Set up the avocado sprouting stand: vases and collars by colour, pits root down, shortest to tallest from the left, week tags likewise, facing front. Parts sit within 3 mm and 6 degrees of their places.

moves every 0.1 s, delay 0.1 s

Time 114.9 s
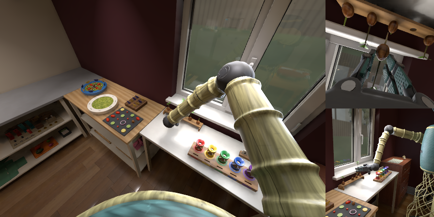C542 R542670434551529581416500554031e563554348

R531490456e524477492
R532490456e525478491
R533491457e524481491
R534493458e523484491
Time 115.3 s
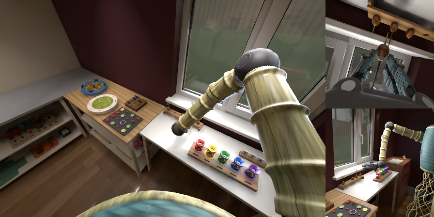C542 R556665414552529581416500554031e574542344

R534494458e523486491
R535495458e525486490
R536496458e525489490
R537496459e525491490
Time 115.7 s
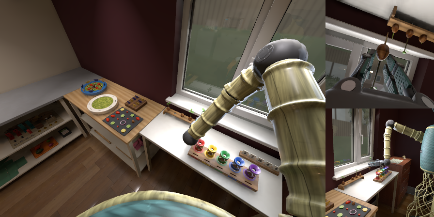C542 R570662396552529580416500554031e584535340

R538496460e524492490
R537498460e524494490
R537498460e526496489
R538498460e527497488
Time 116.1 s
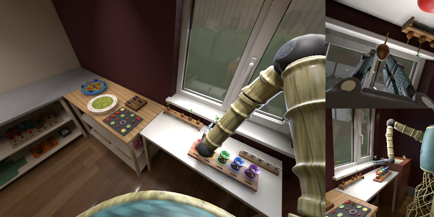C542 R588661376552529580416500554031e598531334

R537499461e511494493
R536499462e495493498
R532498465e483493503
R528499469500501499500e469496510
